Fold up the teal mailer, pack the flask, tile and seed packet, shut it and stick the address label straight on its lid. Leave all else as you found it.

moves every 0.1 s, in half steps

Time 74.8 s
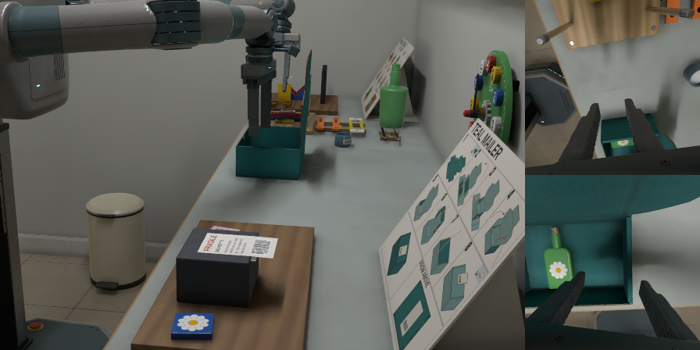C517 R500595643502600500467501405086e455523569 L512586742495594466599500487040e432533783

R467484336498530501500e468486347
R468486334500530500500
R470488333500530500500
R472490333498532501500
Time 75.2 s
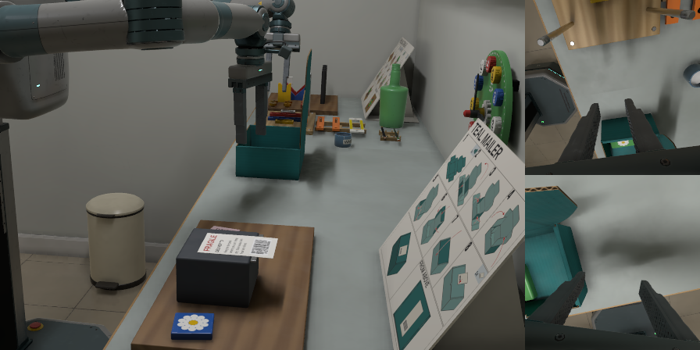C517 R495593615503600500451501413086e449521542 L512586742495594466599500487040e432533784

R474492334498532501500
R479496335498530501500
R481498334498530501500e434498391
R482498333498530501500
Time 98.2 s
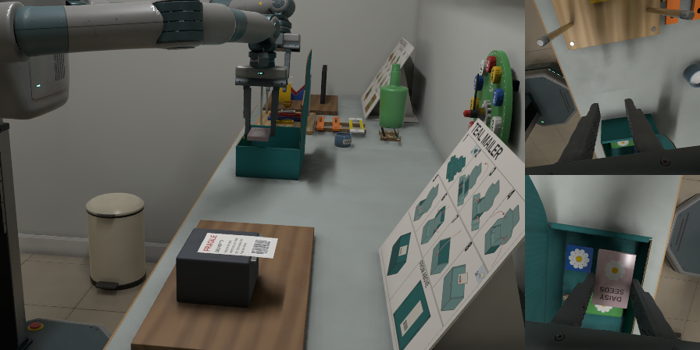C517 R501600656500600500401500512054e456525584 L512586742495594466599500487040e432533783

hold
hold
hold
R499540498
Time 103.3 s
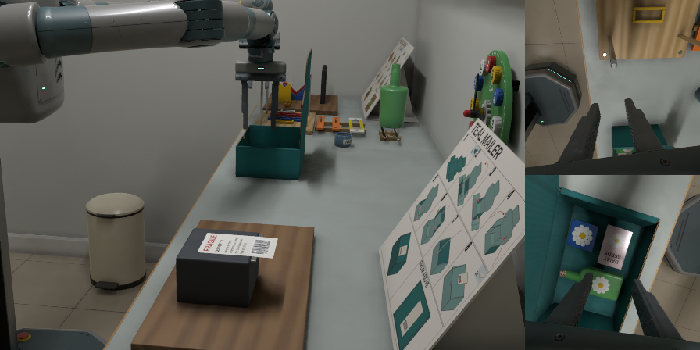C517 R500598666500600500400500498061e466524587 L499586753500594466600500501040e414533782

hold
R496498501
hold
hold
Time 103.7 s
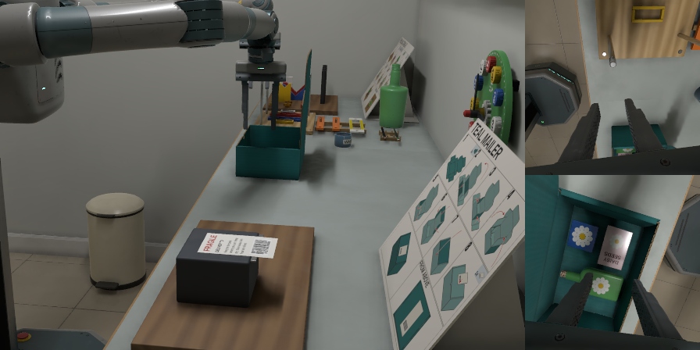C517 R500598666500600500400500498061e466524587 L499586753500594466600500501040e414533782

hold
R494458466506504501478 L493464457504504499500
R489416435510506500500 L490434416506506501500
R487382409514510502500 L495410383510510500500
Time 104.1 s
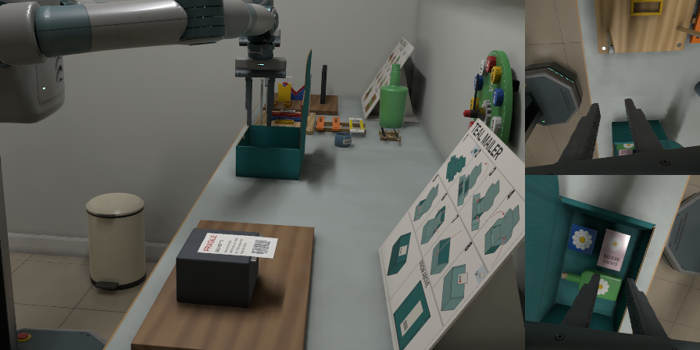C517 R500593662500600502400500500039e467521581 L499582748500594467600500499040e415532781

R487376399516510501500 L507406371511510502500
R499382397516510501500 L538418376511510502500
R515392394515510504500 L570434385511510502500
R540408390515512504500 L593446391511510502500e620454393
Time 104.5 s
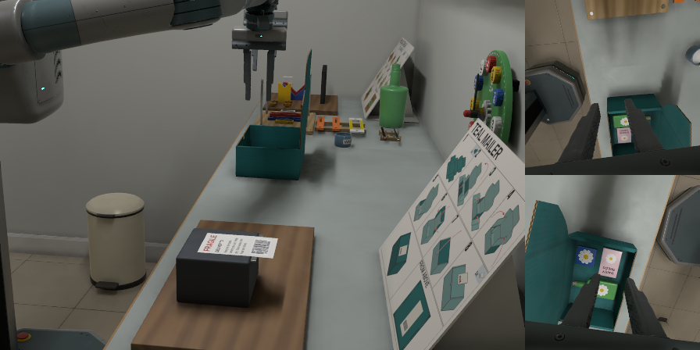C517 R499573645500599512400500506039e465512558 L504568727497596474600501494040e428525772

R560424388514510502500 L602454396510510500500
R578446400514510502500 L606468409508508501500
R589470416510508500500 L608488429508506499500
R597498449 L605516458
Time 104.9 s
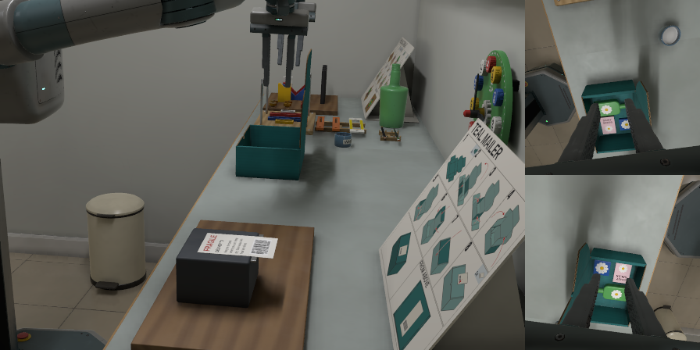C517 R512563627500598520401498511039e463510545 L522562711494598479599503489040e447519752

R593520476502502500500 L595534484
R564522495 L563532500
R533514501 L531520505
L507504503
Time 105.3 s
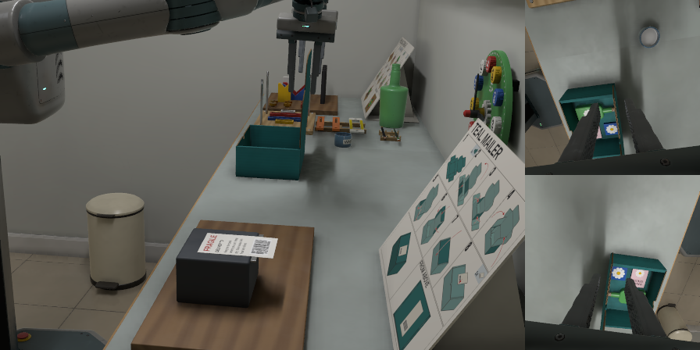C517 R525566625499598521401497512039e465513550 L535567709494598480599503488040e456519738

hold
hold
hold
hold
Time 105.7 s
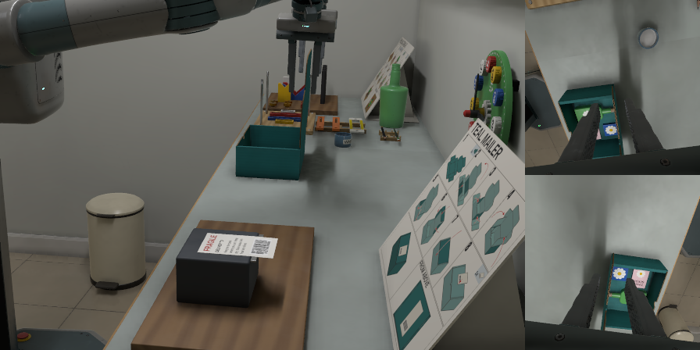C517 R525566625500598521401498512039e465513551 L535567709495598480599502488040e456519738

hold
R498498500 L498498498
hold
hold
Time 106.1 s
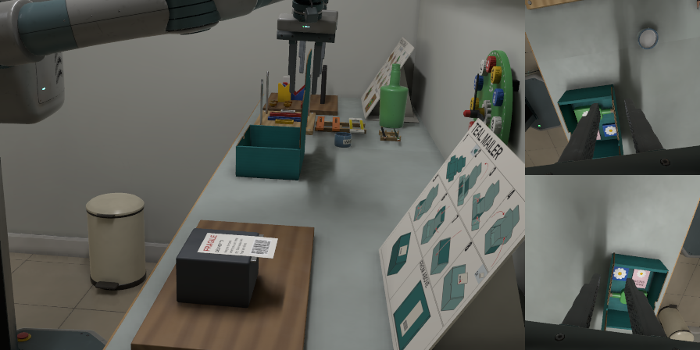C517 R525566625500598521401497512039e465513551 L535567709495598480599502488040e456519738

hold
R498522502500500500487 L495522493500500500486
R497546507 L492546487500498500500
R498566511500500498500 L491564483500496498500
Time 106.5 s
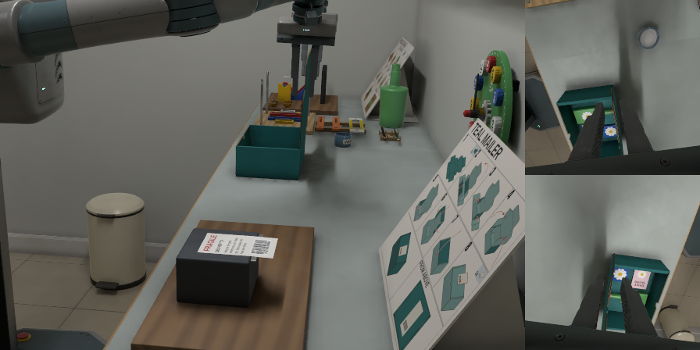C517 R525569625500598521401497512026e465515551 L535570709495598480599502488026e456521739

R498564512 L491566483
R497546507 L494544487
R496522503 L495522493500498500500
hold
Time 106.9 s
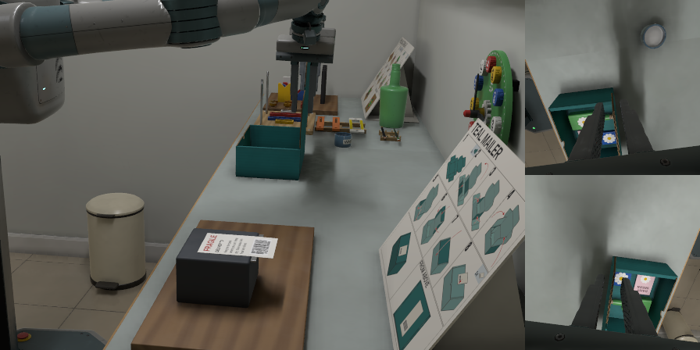C517 R525578627501598520401498512026e466520551 L535580707496598480599502490026e455526742

L495498497
hold
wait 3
R495496497 L495496497
hold
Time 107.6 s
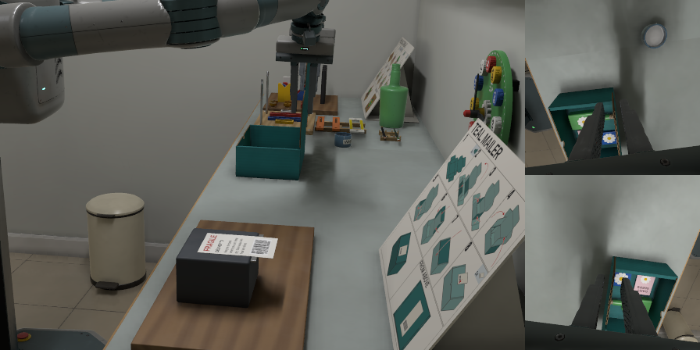C517 R525578627501598521401498512026e466520551 L534580707496598480600502490026e455526742

hold
L496496499
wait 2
R497498496500500500474 L495496497500500500474
hold
